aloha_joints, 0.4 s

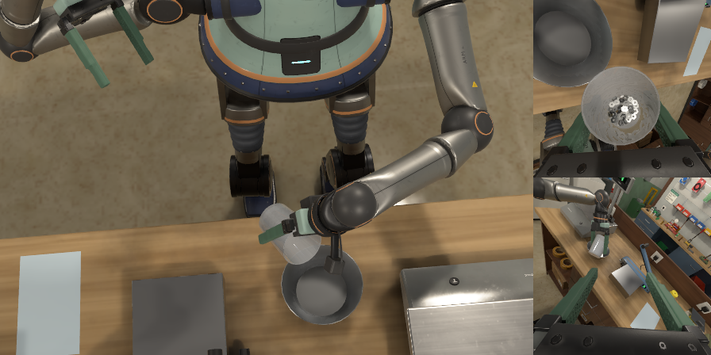R joints 9 69 79 140 -56 100 1, 242 -288 1285, 78 44 -44, 61 -69 39, 80. L joints 72 10 -59 79 -95 90 71, 465 -59 1034, -9 -48 -87, 17 -87 46, 70. Torso joints 384. Camera 870 -59 2355, -37 -2 -93, 7 100 -5
[1.260, 0.182, -1.021, 1.377, -1.660, 1.569, 1.234, 0.87, 0.159, 1.212, 1.380, 2.446, -0.980, 1.742, 0.016, 1.00, 0.384]

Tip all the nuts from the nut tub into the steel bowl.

[1.222, 0.196, -0.980, 1.322, -1.593, 1.564, 1.212, 0.74, 0.159, 1.212, 1.381, 2.447, -0.979, 1.743, 0.016, 1.00, 0.384]
